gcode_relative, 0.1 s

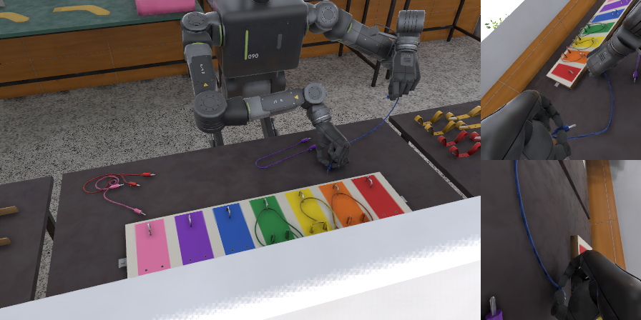R 517 78 6, 42 -35 -84, 64 77 0, 1, tips 18 34 107, 19 55 108, 7 45 63, -10 41 56, -22 42 51. L 420 306 153, 0 -3 -100, -90 43 -1, 1, tips 18 -34 107, 19 -55 108, 6 -45 63, -10 -42 56, -22 -42 51. Base. Camera 1251 -389 748, -74 19 -65, 26 96 -1

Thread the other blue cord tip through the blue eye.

T1 G91 G1 X0.3 Y0.0 Z7.3 A0.0 B0.0 C0.0 S0.0
T2 G91 G1 X-2.6 Y7.5 Z-0.1 A2.7 B-1.3 C-1.8 S0.6
